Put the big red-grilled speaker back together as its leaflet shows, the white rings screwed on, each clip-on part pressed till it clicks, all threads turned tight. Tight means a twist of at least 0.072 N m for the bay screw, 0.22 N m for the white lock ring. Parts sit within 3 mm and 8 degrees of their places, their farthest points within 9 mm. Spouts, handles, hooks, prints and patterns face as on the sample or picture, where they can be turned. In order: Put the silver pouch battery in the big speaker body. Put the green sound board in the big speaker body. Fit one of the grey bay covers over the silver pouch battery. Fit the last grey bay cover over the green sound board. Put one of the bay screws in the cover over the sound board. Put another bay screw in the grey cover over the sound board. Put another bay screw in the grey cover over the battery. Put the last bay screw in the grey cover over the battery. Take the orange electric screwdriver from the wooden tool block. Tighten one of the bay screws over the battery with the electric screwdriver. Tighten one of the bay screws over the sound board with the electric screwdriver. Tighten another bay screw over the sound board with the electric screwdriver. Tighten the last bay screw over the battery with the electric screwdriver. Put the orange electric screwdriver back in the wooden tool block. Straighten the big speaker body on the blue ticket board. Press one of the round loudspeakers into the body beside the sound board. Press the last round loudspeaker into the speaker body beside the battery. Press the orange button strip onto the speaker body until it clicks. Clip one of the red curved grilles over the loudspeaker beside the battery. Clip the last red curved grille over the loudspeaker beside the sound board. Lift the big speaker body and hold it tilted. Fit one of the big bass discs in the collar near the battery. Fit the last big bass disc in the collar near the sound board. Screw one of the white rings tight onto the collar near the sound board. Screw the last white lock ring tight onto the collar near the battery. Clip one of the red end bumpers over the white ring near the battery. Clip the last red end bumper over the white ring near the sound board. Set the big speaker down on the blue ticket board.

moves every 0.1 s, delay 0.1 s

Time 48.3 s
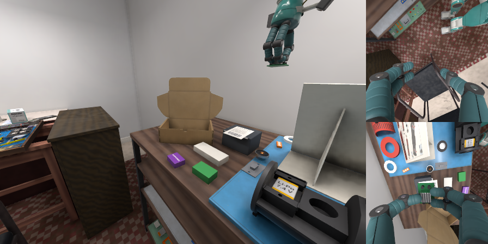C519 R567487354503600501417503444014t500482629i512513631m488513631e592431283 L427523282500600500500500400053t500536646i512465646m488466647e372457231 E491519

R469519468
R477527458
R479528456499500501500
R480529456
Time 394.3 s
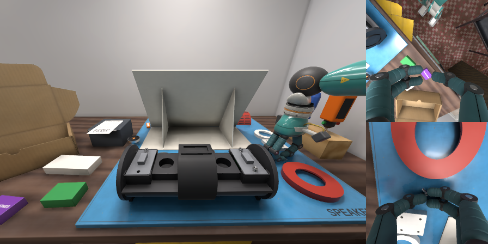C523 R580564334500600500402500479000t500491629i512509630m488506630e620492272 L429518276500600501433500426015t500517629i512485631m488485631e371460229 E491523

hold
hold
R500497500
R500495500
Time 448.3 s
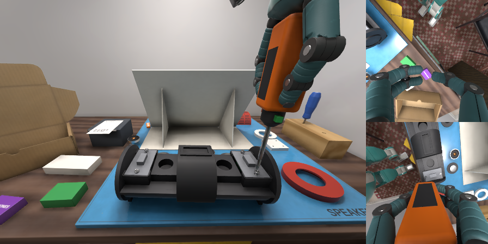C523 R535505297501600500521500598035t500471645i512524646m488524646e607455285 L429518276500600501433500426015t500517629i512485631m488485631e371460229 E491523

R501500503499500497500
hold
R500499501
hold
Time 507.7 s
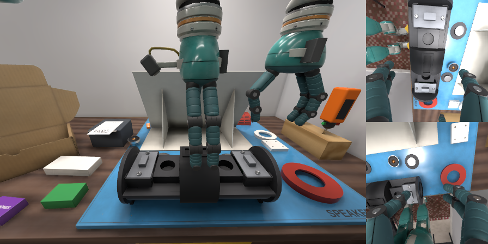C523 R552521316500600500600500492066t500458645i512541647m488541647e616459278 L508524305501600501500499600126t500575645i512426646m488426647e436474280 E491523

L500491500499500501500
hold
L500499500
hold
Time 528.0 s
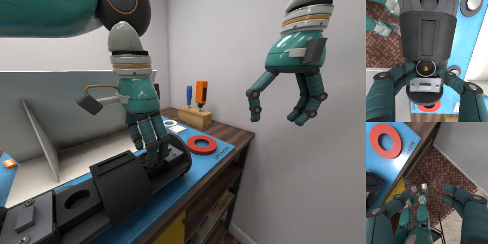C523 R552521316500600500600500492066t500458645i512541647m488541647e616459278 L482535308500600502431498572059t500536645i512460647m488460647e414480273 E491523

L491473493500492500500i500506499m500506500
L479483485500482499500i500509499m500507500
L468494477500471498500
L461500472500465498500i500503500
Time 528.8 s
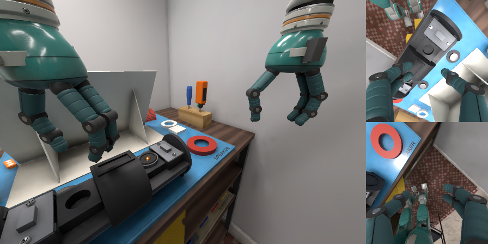C523 R552521316500600500600500492066t500458645i512541647m488541647e616459278 L457525290502600505400501504057t500537646i512464646m488463646e386477254 E491523

L459501470499463497500
L459500470498463497500
L460501470498463497500
L460502472498463497500
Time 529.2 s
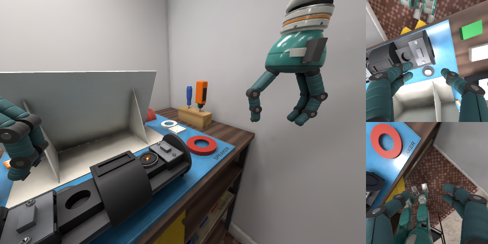C523 R552521316500600500600500492066t500458645i512541647m488541647e616459278 L439525277504600505414506449057t500537646i512464646m488463646e371471231 E491523

L461503476498463497500
L463507488498463496500
L466512501498463496500
L469519517498463496500
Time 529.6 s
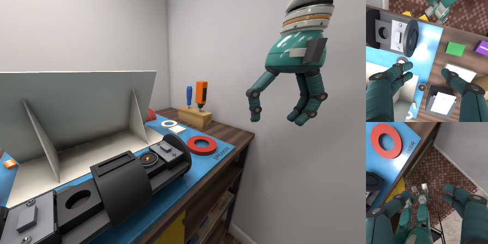C523 R552521316500600500600500492066t500458645i512541647m488541647e616459278 L422528269506600506456508411057t500537646i512464646m488463646e366462211 E491523

L472524528498463496500
L473526533498463496500
L473526534498464496500
L473526533498464496500e503517516
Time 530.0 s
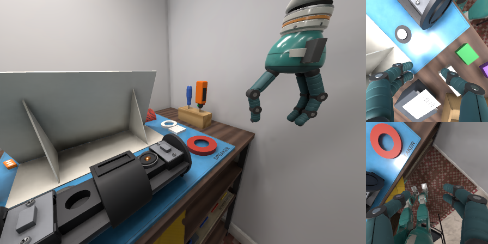C523 R552521316500600500600500492066t500458645i512541647m488541647e616459278 L409538281509599507511506401056t500537646i512464646m488463646e366469214 E491523

L475525531498466496500
L479520527499471497500
L483516521499477498500
L489511514499485499500
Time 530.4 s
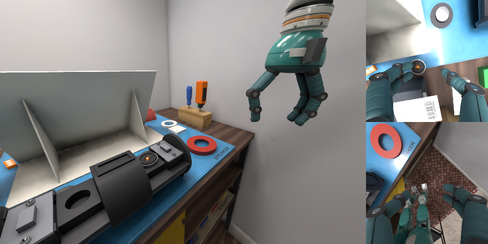C523 R552521316500600500600500492066t500458645i512541647m488541647e616459278 L400547292510599508553501415056t500537646i512464646m488463646e367474219 E491523

L494507508500491499500
L497503504
L499500501500499500500
hold
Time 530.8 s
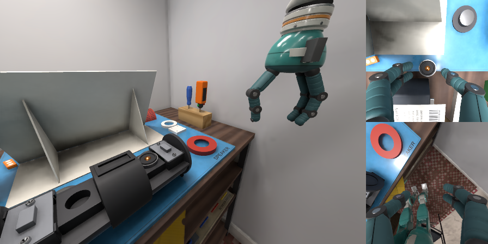C523 R552521316500600500600500492066t500458645i512541647m488541647e616459278 L396551297511599509566500425056t500537646i512464646m488463646e368478222 E491523

L500500500
L500501500
L500505499
L500509498
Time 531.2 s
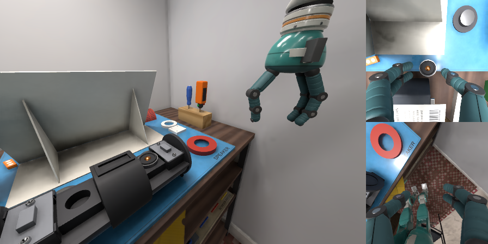C523 R552521316500600500600500492066t500458645i512541647m488541647e616459278 L396551297511599509566500425056t500537646i512464646m488463646e368478222 E491523

L500513499
L501515499
L501513499
L500510500
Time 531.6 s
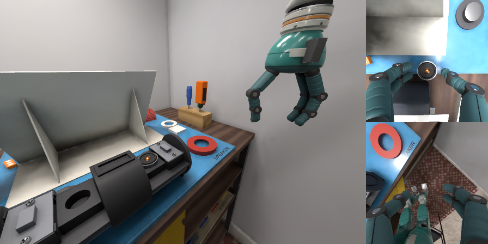C523 R552521316500600500600500492066t500458645i512541647m488541647e616459278 L397557296511599509566500425056t500537646i512464646m488463646e368481222 E491523

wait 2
L500500500
hold
Lt500496499i500504500m500504500
Lt500495499i500505500m500505500
Lt500495500m500505500
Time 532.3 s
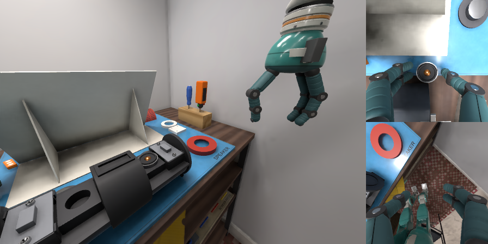C523 R552521316500600500600500492066t500458645i512541647m488541647e616459278 L397558296511599509566500425053t500536645i512466646m488465646e368481222 E491523

Lt500496500i500505500m500505500
Lt500496500i500505500m500505500
Lt500495500i500505500m500505500
Li500505500m500505500
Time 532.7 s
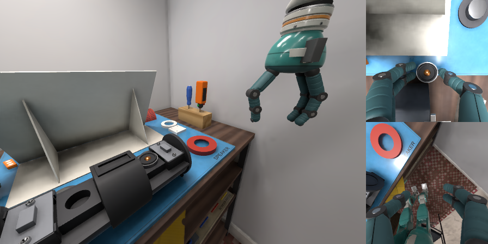C523 R552521316500600500600500492066t500458645i512541647m488541647e616459278 L397558296511599509566500425042t500530645i512471646m488471646e368481222 E491523

Lt500496500i500505500m500505500
Lt500499500i500500501m500501500
Lt500496499i500502499m500502499
Lt500492498i500504499m500505499
Li500505499
Lt500492498i500506499m500506499
Lm500507498
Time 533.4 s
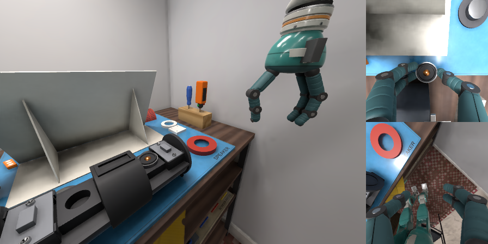C523 R552521316500600500600500492066t500458645i512541647m488541647e616459278 L397558296511599509566500425037t500528645i512474647m488473647e368481222 E491523

hold
hold
L499494499
L500488498
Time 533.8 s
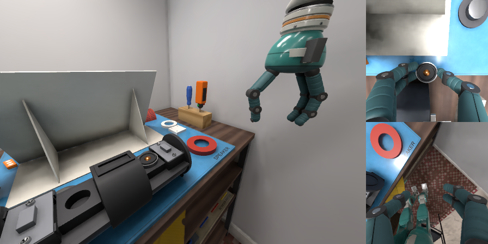C523 R552521316500600500600500492066t500458645i512541647m488541647e616459278 L397558296511599509566500425037t500528645i512474647m488473646e368481222 E491523

L504479493
L510472485
L519469476
L527470468500499500500
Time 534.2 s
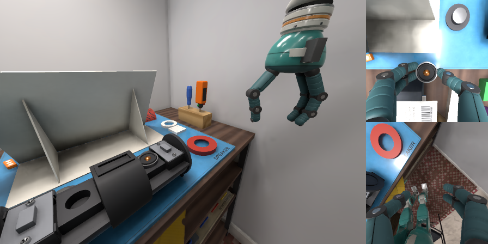C523 R552521316500600500600500492066t500458645i512541647m488541647e616459278 L401546290510599509566500425037t500528645i512474647m488473646e366474217 E491523

L531472465
L531474465
L532475465
L533475465499499499500
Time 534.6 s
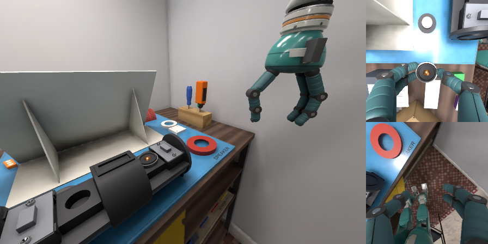C523 R552521316500600500600500492066t500458645i512541647m488541647e616459278 L415534275510599510567501426037t500528645i512474647m488473646e365464209 E491523

L537476471
L541480482499499500500e501501517
L544488501
L545494520500499499500
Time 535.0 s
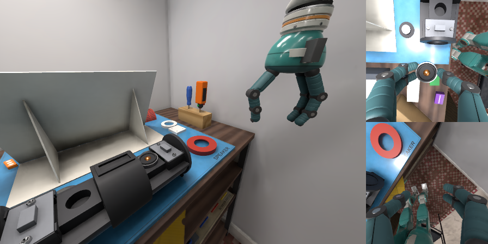C523 R552521316500600500600500492066t500458645i512541647m488541647e616459278 L433526267510599510568501427037t500528645i512474647m488473646e367465217 E491523

L545498529
L544500531
L542502530
L539506527500499500500
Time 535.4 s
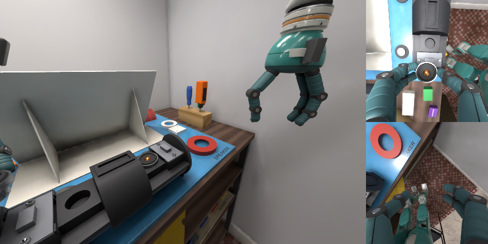C523 R552521316500600500600500492066t500458645i512541647m488541647e616459278 L452526280510599510568500427037t500528645i512474647m488473646e378477244 E491523

L527516519
L514525511
L505523504
L502515501
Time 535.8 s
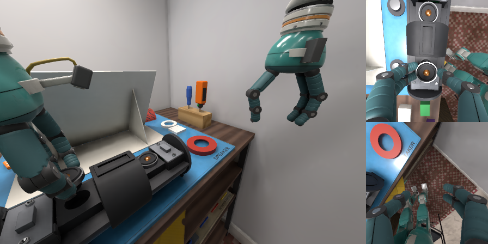C523 R552521316500600500600500492066t500458645i512541647m488541647e616459278 L460535286510599509569500428037t500528645i512474647m488473646e385484252 E491523

L501507500500500499500
hold
hold
hold
L499502502501500499500
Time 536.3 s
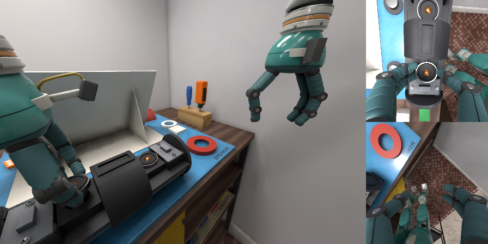C523 R552521316500600500600500492066t500458645i512541647m488541647e616459278 L460537286511599509569499428037t500528645i512474647m488473646e385485251 E491523

L498505503502500499500
L499507502
L500508500
L500507500
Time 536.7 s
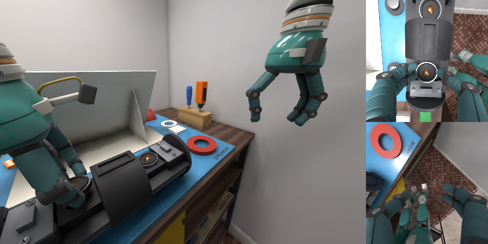C523 R552521316500600500600500492066t500458645i512541647m488541647e616459278 L460539287511599511569500428037t500528645i512474647m488473646e385487250 E491523

L500505500
hold
L500501500
hold
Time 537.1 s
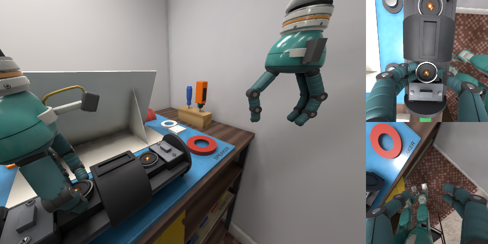C523 R552521316500600500600500492066t500458645i512541647m488541647e616459278 L460541287511599511569500428037t500528645i512474647m488473646e385487250 E491523

Lt500492498i500506498m500505499
Lt500494499i500504499m500504500
Lt500498500i500501500m500501500
Lt500501500i500499500m500499500
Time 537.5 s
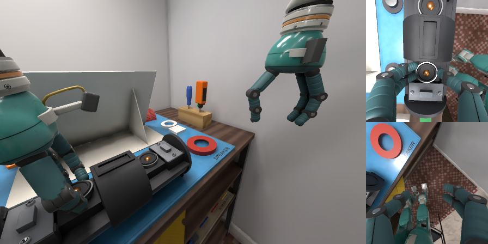C523 R552521316500600500600500492066t500458645i512541647m488541647e616459278 L460541287511599511569500428037t500528645i512475646m488473646e385487250 E491523

Lt500502500i500498500m500498500
Lt500503500i500496500m500496500
Lt500504500i500495500m500495500
Lt500504500i500494500m500493501
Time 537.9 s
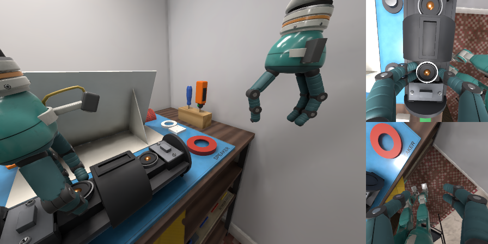C523 R552521316500600500600500492066t500458645i512541647m488541647e616459278 L460541287511599511569500428042t500531646i512472647m488472646e385488250 E491523

Lm500493501
hold
Lm500499500
L500499500m500501500
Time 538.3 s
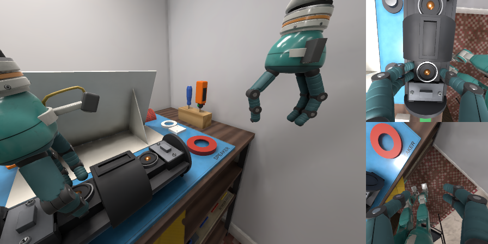C523 R552521316500600500600500492066t500458645i512541647m488541647e616459278 L460541287511599511569500428051t500534646i512467647m488465647e385488250 E491523

L500496500
L500493500
L500492500
L500493500
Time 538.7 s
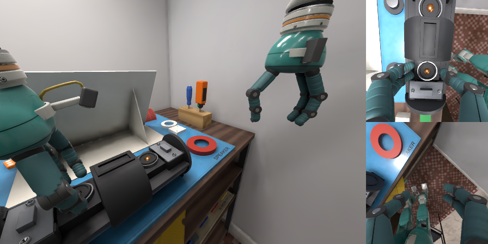C523 R552521316500600500600500492066t500458645i512541647m488541647e616459278 L460538287511599511569500428051t500534646i512467647m488466647e385486250 E491523

L500496500
hold
hold
Lt500495500i500504500m500505500
Lt500488500i500512500m500512500
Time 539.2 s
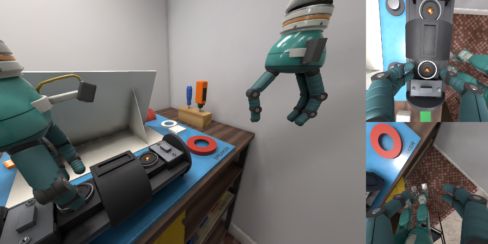C523 R552521316500600500600500492066t500458645i512541647m488541647e616459278 L460537287511599511569500428050t500534646i512467647m488467647e385486250 E491523

Lt500488500i500512500m500512500
Lt500489500i500512500m500512500
Lt500491497i500506498m500507498
Lt500497500i500503500m500503500
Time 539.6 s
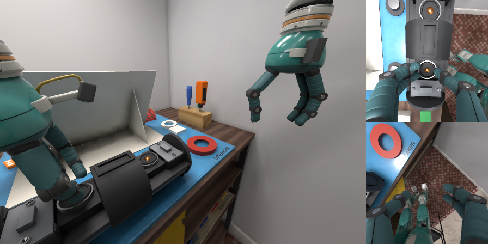C523 R552521316500600500600500492066t500458645i512541647m488541647e616459278 L460537287511599511569500428022t500520645i512481646m488480647e385486250 E491523

Lt500492497i500506498m500506498
L500501500t500484494i500513496m500513496
L500503500t500498500i500501500m500502500
L500504500t500507503i500496502m500496502
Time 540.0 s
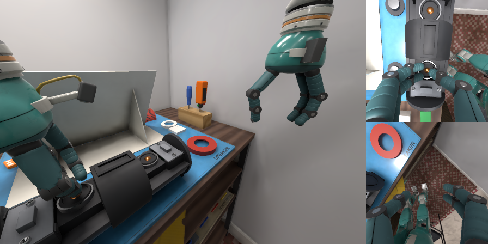C523 R552521316500600500600500492066t500458645i512541647m488541647e616459278 L460538287511599511569500428002t500508641i512489644m488489644e385486250 E491523

L500503500
hold
L500501500
Lm500497501
L500501500
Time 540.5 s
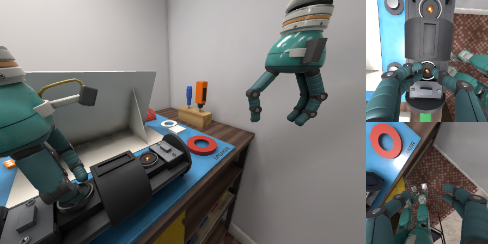C523 R552521316500600500600500492066t500458645i512541647m488541647e616459278 L460539287511599511569500428018t500518645i512483646m488484646e385486250 E491523

Lm500496501
L500504500
L501506501m500496501
L501506501m500495502
L501506500
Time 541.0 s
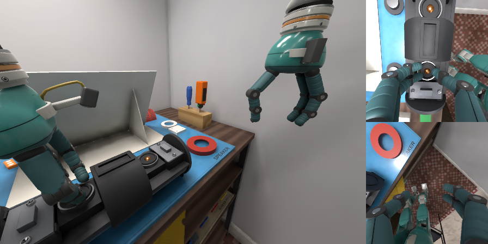C523 R552521316500600500600500492066t500458645i512541647m488541647e616459278 L460539287511599511569501428018t500518645i512483646m488484645e385487251 E491523

L500507501m500494503
hold
L501507501500500499500m500493504
Lt500501501
hold
Lm500492504
L501508501
Lm500491505
L500507501t500506501i500495500m500486505
L500502500t500508500m500484504
L499495499t500509500m500482504
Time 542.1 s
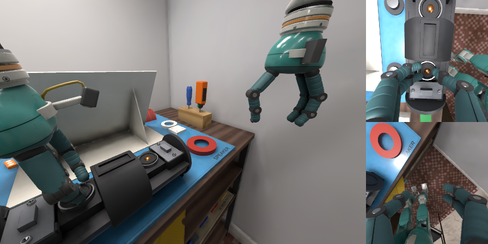C523 R552522316500600500600500492066t500458645i512541647m488541647e616459279 L460539287511599511569500428024t500522646i512479647m488483646e385487251 E491523

L497484499t500503500m500482504
L496473497t500499500m500496501
L495468496m500506498
L493466495500498500500m500509497
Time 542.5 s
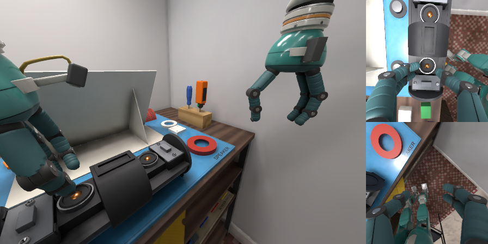C523 R552521316500600500600500492066t500458645i512541647m488541647e616459278 L459528286512599512569500428033t500525646i512478647m488471649e383481250 E491523

L484463493498492500500m500507498
L474458492497486500500
L469455491497483500500
L467455490497482499500
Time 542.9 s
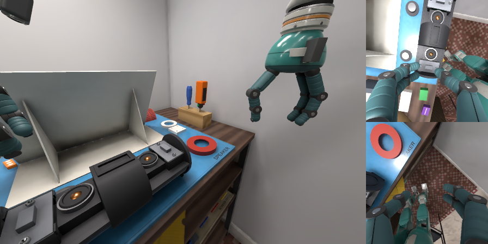C523 R552521316500600500600500492066t500458645i512541647m488541647e616459278 L449510282510599511581498442030t500524646i512478647m488477647e377469243 E491523

L466455491497481499500
L464457494496481500500
L458466502496480500500
L452478511497480500500
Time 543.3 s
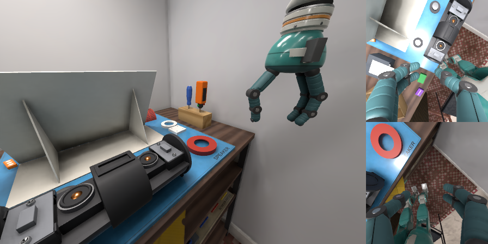C523 R552521316500600500600500492066t500458645i512541647m488541647e616459278 L432492280509599509595495468029t500524646i512478647m488477647e372458230 E491523

L449489519497480500500
L448497524497481500500
L447501527498481500500
L447501527498481501500
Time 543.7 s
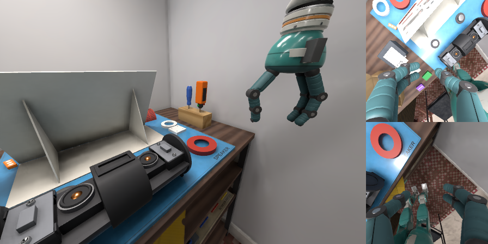C523 R552521316500600500600500492066t500458645i512541647m488541647e616459278 L409489290507599507600493498029t500524646i512478647m488477647e370456224 E491523

L447500526498481501500
L448502526498481501500
L454513528498480501500
L461526529498479501500
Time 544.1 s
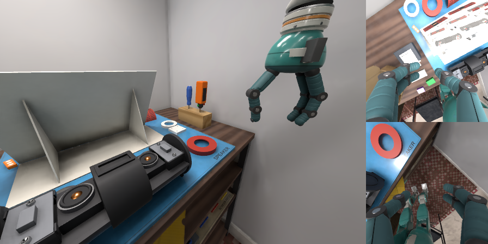C523 R552521316500600500600500492066t500458645i512541647m488541647e616459278 L386491301505600505596493528029t500524646i512478647m488477647e371458229 E491523

L474540527499479501500e504513514
L486550524499481501500
L491555523499481502500
L492555523499481501500
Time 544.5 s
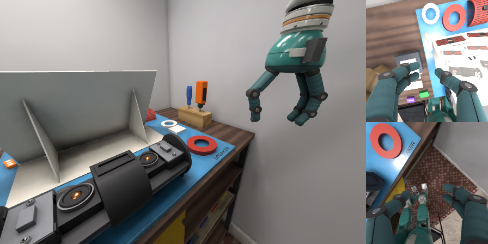C523 R552521316500600500600500492066t500458645i512541647m488541647e616459278 L378511311503600503583496556029t500524646i512478647m488477647e373466236 E491523

L492554522499481501500
L492555522499481501500
L492554522499482501500
L492552521499482501500
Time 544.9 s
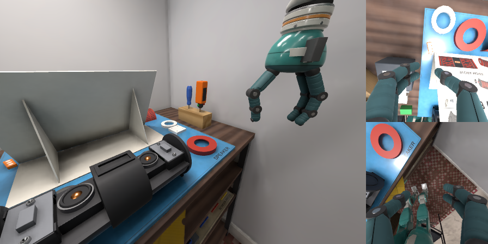C523 R552521316500600500600500492066t500458645i512541647m488541647e616459278 L374535321501600501564498577029t500524646i512478647m488477647e379477245 E491523

L494546518500485501500
L495539514500488501500
L497527507500493501500
L499516503
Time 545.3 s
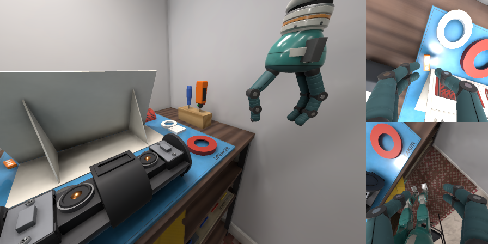C523 R552521316500600500600500492066t500458645i512541647m488541647e616459278 L372552327500600500549500587029t500524646i512478647m488477647e387485253 E491523

L499507501
L500503500
hold
L501500500
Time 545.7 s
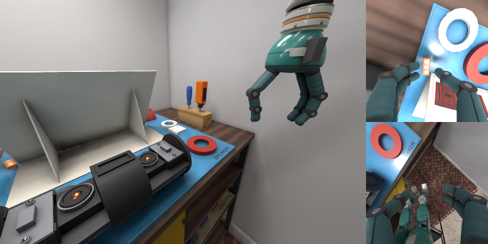C523 R552521316500600500600500492066t500458645i512541647m488541647e616459278 L372554327500600501548500587029t500524646i512478647m488477647e388486254 E491523

hold
hold
L501503499
L502507498
L502512498e500502499
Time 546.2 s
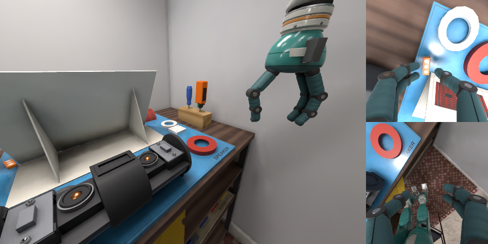C523 R552521316500600500600500492066t500458645i512541647m488541647e616459278 L372555326500600501549500587029t500524646i512478647m488477647e387487253 E491523

L501514498
L500512499
L500510499
L500505500
